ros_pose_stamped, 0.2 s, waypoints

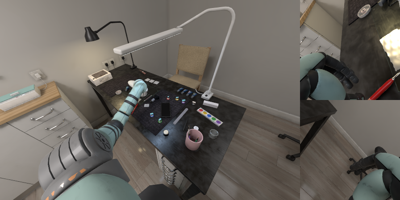R 446 -230 138, 0 0 -100, 100 0 0, 81, tips 13 -10 103, 18 89 104, 3 90 105. L 400 605 63, 0 0 -100, 45 -89 0, 17, tips 13 -25 104, 20 -54 105, 5 -54 105. Base. Head 46 35. Camera 142 64 586, 46 59 -66, 71 -69 -12
right_pose: {position: {x: 0.4459, y: -0.2298, z: 0.1379}, orientation: {x: -0.707, y: -0.707, z: 0.001, w: 0.000}}
right_gripper: {position: 0.0806}
right_thumb: {thumb_x: 0.0126, thumb_y: -0.0103, thumb_z: 0.1033}
right_index: {index_x: 0.0178, index_y: 0.0890, index_z: 0.1043}
right_middle: {middle_x: 0.0034, middle_y: 0.0896, middle_z: 0.1053}
left_pose: {position: {x: 0.4002, y: 0.6051, z: 0.0631}, orientation: {x: -0.973, y: -0.229, z: 0.002, w: 0.001}}
left_gripper: {position: 0.0167}
left_thumb: {thumb_x: 0.0128, thumb_y: -0.0247, thumb_z: 0.1042}
left_index: {index_x: 0.0198, index_y: -0.0538, index_z: 0.1053}
left_middle: {middle_x: 0.0055, middle_y: -0.0542, middle_z: 0.1047}
base: {forward: 0.0000, left: 0.0000, turn_left: 0.000}
head: {pan: 0.803, tilt: 0.614}

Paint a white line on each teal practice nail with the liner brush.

right_pose: {position: {x: 0.4463, y: -0.2297, z: 0.1377}, orientation: {x: -0.707, y: -0.707, z: 0.001, w: 0.000}}
left_pose: {position: {x: 0.4118, y: 0.6111, z: 0.0410}, orientation: {x: -0.972, y: -0.233, z: -0.001, w: 0.002}}
left_gripper: {position: 0.0166}
left_thumb: {thumb_x: 0.0128, thumb_y: -0.0248, thumb_z: 0.1050}
left_index: {index_x: 0.0198, index_y: -0.0540, index_z: 0.1054}
left_middle: {middle_x: 0.0055, middle_y: -0.0546, middle_z: 0.1048}
base: {forward: 0.0000, left: 0.0001, turn_left: 0.000}
